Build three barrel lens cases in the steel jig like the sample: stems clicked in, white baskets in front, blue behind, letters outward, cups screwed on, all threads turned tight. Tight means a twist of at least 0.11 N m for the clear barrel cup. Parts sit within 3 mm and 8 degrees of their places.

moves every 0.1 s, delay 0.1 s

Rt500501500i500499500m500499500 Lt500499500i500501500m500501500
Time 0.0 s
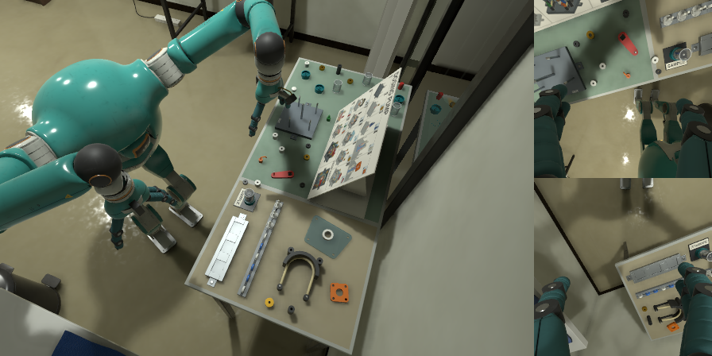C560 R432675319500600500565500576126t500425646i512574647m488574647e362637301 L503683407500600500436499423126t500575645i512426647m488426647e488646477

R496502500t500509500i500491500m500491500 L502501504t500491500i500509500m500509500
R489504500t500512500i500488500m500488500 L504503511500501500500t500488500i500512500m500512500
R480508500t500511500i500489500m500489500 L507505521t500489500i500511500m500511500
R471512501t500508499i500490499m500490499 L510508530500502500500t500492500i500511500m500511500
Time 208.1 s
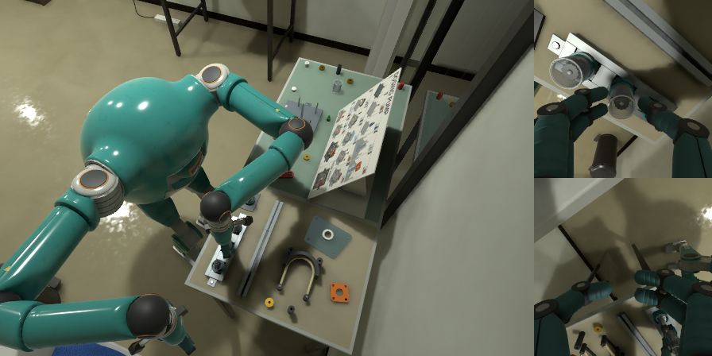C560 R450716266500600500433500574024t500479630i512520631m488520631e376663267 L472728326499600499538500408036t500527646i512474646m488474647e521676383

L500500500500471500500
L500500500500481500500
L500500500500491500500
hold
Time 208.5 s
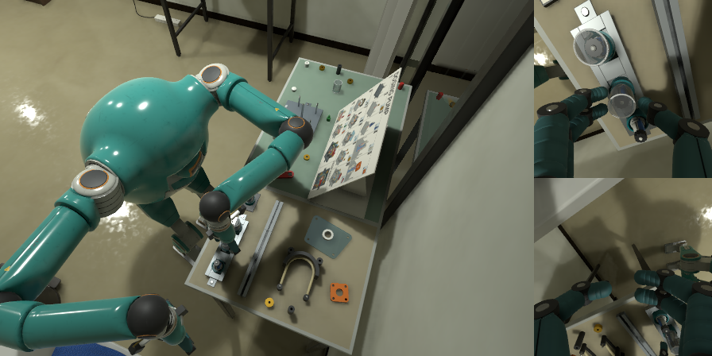C560 R450716266500600500433500574024t500479630i512520631m488520631e376663267 L472728325500600499570499429036t500527646i512474646m488474647e521675383

hold
L501500500500500500500t500496500i500504500m500504500
Lt500495500m500505500
Lt500495500i500504500
Lt500495500i500504500m500505500
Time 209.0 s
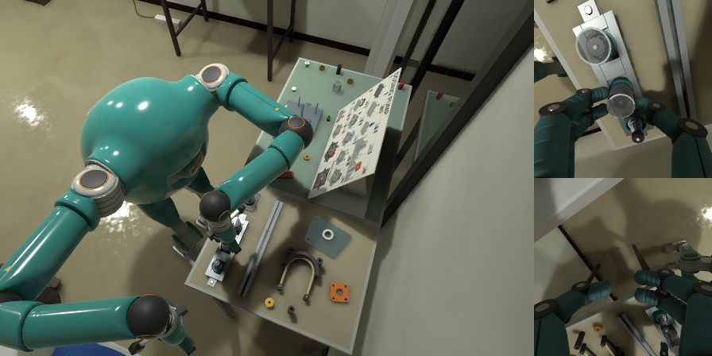C560 R450716266500600500433500574024t500479630i512520631m488520631e376663267 L473728325500600499571499429029t500523646i512477646m488478647e521675384

Lt500495500i500504500m500505500
Lt500499500i500501500m500501500
Lt500493497i500505498m500505498
Lt500487495i500509497m500509497
Lt500483493i500512496m500512496
Lm500512496
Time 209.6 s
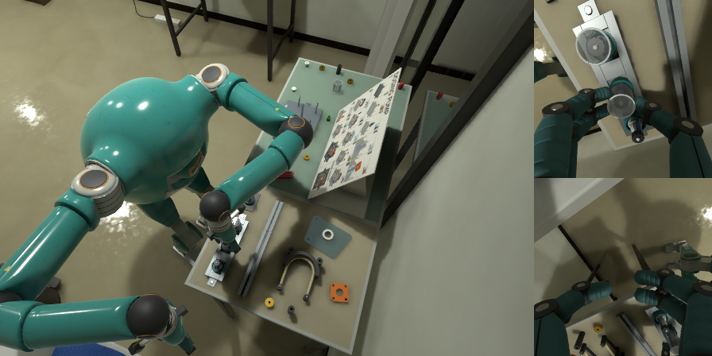C560 R450716266500600500433500574024t500479630i512520631m488520631e376663267 L473728325500600499571499429024t500520645i512479646m488480647e521675384

Li500513496m500513496
hold
hold
L499500500500511500500
L499501500500524500500
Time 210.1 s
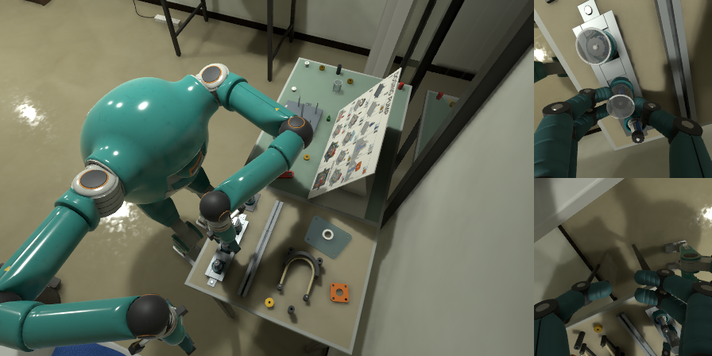C560 R450716266500600500433500574024t500479630i512520631m488520631e376663267 L473728325500600499569499428023t500519645i512479646m488480647e521675383

L500501500500537500500
L500501500500548500500
L499501501500555500500
L499501501499557500500
